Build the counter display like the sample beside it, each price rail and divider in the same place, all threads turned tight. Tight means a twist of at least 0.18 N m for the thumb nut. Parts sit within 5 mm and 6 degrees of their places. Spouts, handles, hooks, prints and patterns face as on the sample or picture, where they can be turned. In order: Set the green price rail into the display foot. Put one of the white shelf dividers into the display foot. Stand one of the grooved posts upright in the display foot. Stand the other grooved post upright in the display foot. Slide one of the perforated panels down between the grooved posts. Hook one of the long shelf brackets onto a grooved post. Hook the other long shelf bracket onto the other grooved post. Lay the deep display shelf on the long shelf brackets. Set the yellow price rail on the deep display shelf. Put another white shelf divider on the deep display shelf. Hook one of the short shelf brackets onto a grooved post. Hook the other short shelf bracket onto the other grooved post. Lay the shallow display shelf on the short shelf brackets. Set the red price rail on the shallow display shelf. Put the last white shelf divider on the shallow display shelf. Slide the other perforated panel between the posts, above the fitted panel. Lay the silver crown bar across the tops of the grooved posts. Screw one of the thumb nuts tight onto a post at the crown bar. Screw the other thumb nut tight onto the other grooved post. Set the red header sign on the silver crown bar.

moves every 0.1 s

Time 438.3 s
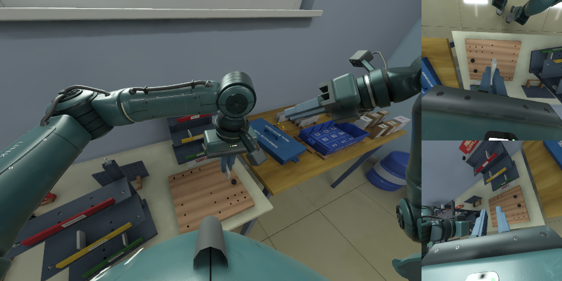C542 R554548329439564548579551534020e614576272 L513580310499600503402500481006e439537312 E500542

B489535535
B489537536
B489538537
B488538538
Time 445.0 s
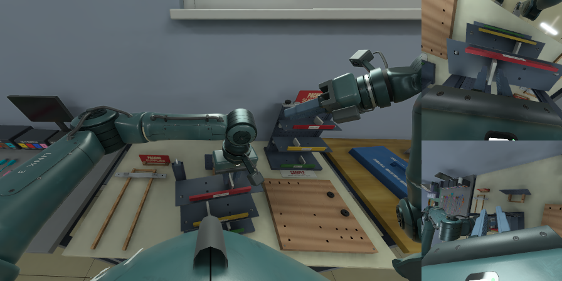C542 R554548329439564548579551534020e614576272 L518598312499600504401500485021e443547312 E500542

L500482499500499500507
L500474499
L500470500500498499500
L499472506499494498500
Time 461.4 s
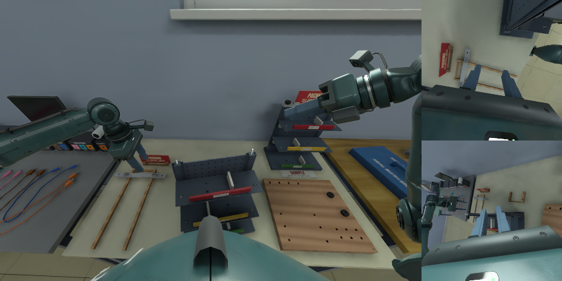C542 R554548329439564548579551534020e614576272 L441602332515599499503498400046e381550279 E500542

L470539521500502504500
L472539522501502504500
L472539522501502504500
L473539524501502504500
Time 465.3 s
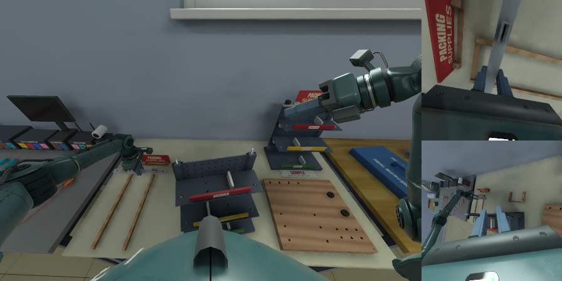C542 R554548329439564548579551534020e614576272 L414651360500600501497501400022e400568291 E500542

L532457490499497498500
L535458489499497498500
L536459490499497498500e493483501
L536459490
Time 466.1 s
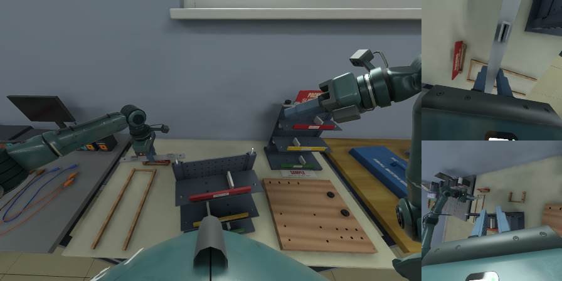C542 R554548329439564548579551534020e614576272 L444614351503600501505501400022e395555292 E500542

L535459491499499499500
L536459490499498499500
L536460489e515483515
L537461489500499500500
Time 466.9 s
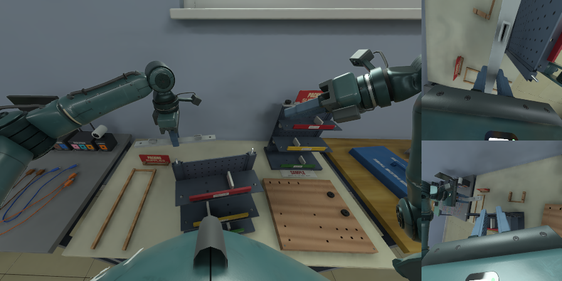C542 R554548329439564548580551534020e614576272 L476581340502600501509500400022e410543305 E500542

L544475480500498500500e528475513
L545479478500498501500e531478512
L545484477500497501500e533475510
L542492477500497501500e533480508
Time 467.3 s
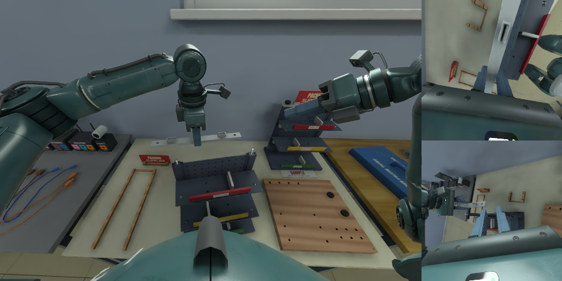C542 R554548329439564548580550534020e614576272 L495572330501600501513501401022e424533310 E500542

L537497480500498501500e530489506
L526504486500498500500
L514509492
L505507496
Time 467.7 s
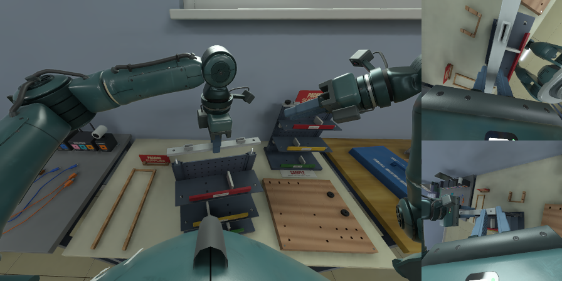C542 R554548329439564548579551534020e613576272 L507573323500600501516501401022e433531311 E500542

hold
L500500500
hold
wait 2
L499504500500500501500
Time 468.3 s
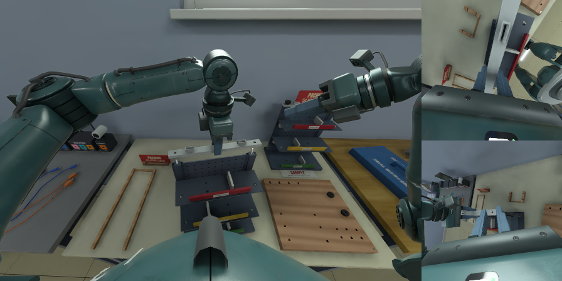C542 R554548329439564548579551534020e614576272 L507574323500600501516501401022e434531311 E500542

L499508499
L499510499
L499509500
L500508500
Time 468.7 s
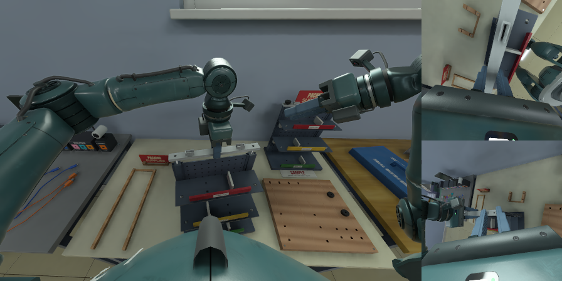C542 R554548329439564548579551534020e614576272 L507578323499600501516501401022e433533312 E500542

L500507500
L500504500
L500501500
hold
hold
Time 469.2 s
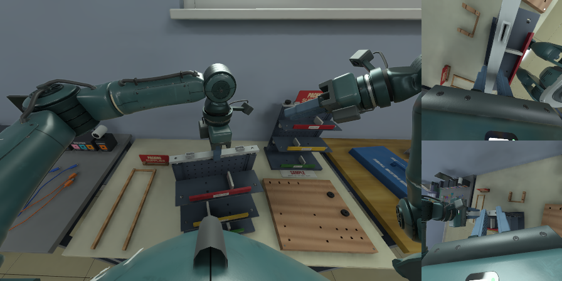C542 R554548329439564548579551534020e614576272 L507580323499600501516501401022e433534312 E500542

L500504500
L500508500
L500510500
L500509500
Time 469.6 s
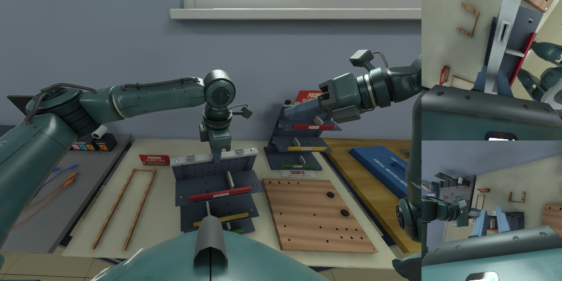C542 R554548329439564548579551534020e614576272 L507583323499600501516501401022e433536312 E500542

hold
hold
L500501500
L500500500
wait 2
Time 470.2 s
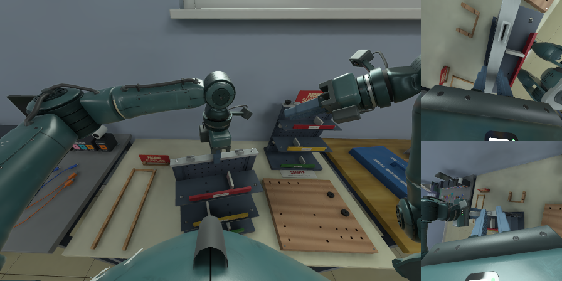C542 R554548329439564548579551534020e614576272 L507583323499600501516501401022e433536312 E500542

L500500500500500500515
hold
hold
hold
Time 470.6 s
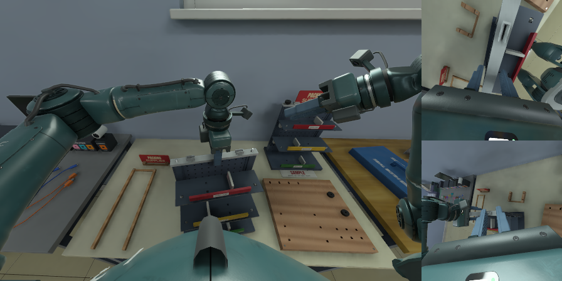C542 R554548329439564548579551534020e614576272 L507583323499600501516501401037e433536312 E500542

hold
hold
L500492500
L500483499500500500509
L500478497
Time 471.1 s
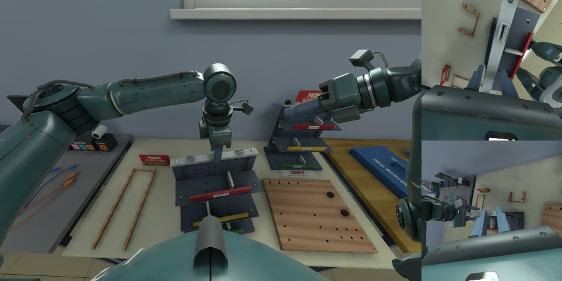C542 R554548329439564548579551534020e614576272 L507579322499600501516501401041e433534312 E500542

L500478494
L500484483501501501500
L500493472502501501500
L500501465e498494499
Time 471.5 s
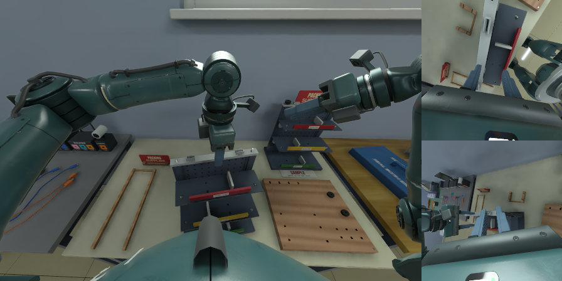C542 R554548329439564548579551534020e614576272 L507573313499600503515504401046e433531311 E500542

L500506464499500500500e499499500
L500507472
L500506481498500499500
L500504491
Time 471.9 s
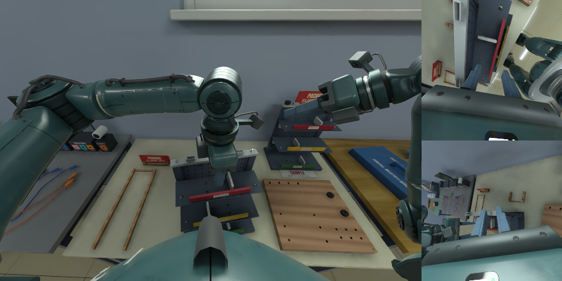C542 R554549329439564548579551534020e614577272 L506576303499600502515502401046e433532312 E500542

hold
L500500500
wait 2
B500498498
B500495495
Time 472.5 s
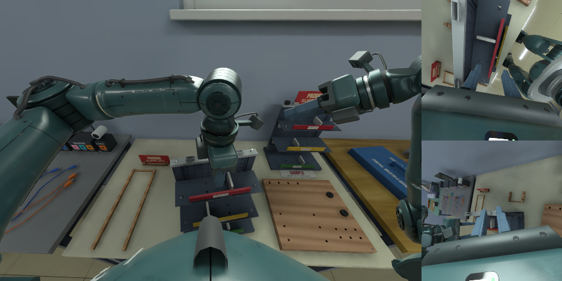C542 R554549329439564548580550534020e614577272 L506576302500600501515501401046e433532311 E500542

B500491492
B501487489
B501484486
B501480482
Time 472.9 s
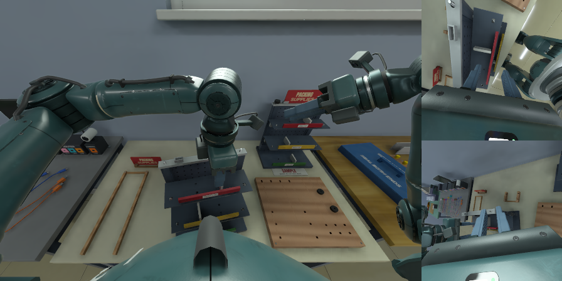C542 R554549329439564548580550534020e612577272 L506577302499600501515501401046e431532311 E500542

B501477479
B501474477
B501472475
B501469473
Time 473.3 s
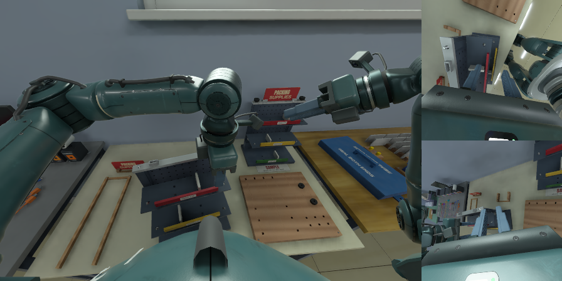C542 R554549329439564548580550534020e612577273 L506576303499600501515501401046e430532311 E500542

B501467470
B501465469
B501464467
B501463466
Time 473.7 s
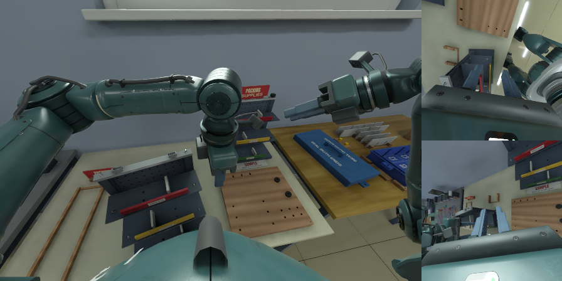C542 R554549329439564548579551534020e611577273 L506576302499600501515501401046e430532310 E500542

B501462466
B501461466
B501461465
B501462465
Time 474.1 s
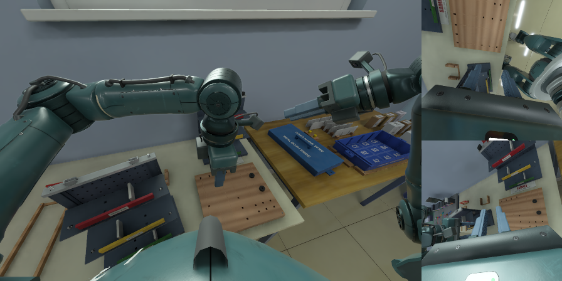C542 R554549329439564548579551534020e611577273 L506576302499600501515501401046e429532310 E500542

B502463466
B502463467
B501465469
B501466470
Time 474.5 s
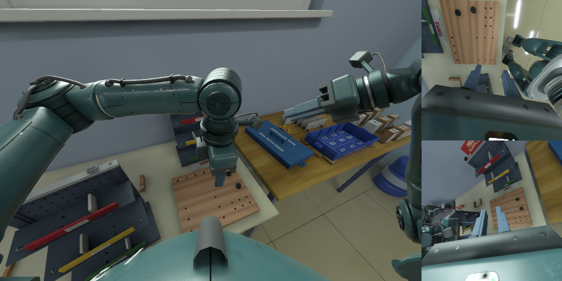C542 R554549329439564548579551534020e611577273 L506577302499600501515501401046e430532311 E500542

B501468471
B501471474
B501474476
B501476479
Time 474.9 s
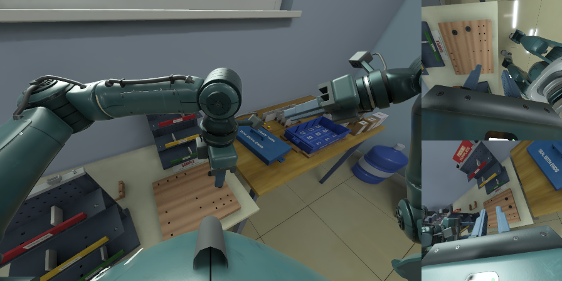C542 R554549329439564548579551534020e612577273 L506576303499600501515501401046e431532311 E500542

B501479481
B501483484
B501486487
B500490491
